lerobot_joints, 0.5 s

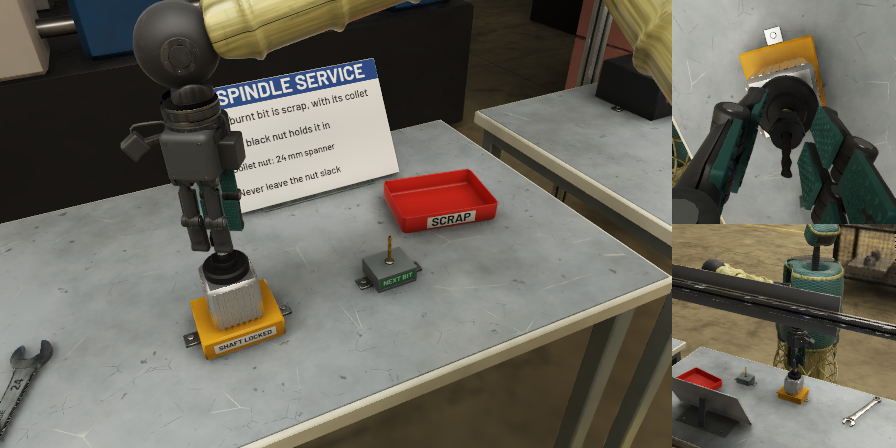R joints 124 36 63 106 -65 -78 -154, 703 -102 180, 0 1 -100, 57 -82 -1, 36. Torso joints 565. Base. Camera 203 180 568, 58 -58 -58, -73 -68 -5
{"j1.pos": 124.1, "j2.pos": 35.7, "j3.pos": 62.8, "j4.pos": 105.9, "j5.pos": -64.6, "j6.pos": -77.8, "j7.pos": -154.2, "grip.pos": 32, "t1.pos": 565.3, "forward.pos": 0.0, "left.pos": 0.0, "turn_left.pos": 0.0}

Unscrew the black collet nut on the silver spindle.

{"j1.pos": 129.5, "j2.pos": 32.9, "j3.pos": 55.3, "j4.pos": 105.9, "j5.pos": -60.2, "j6.pos": -72.9, "j7.pos": -98.7, "grip.pos": 32, "t1.pos": 566.2, "forward.pos": 0.1, "left.pos": 0.0, "turn_left.pos": 0.0}
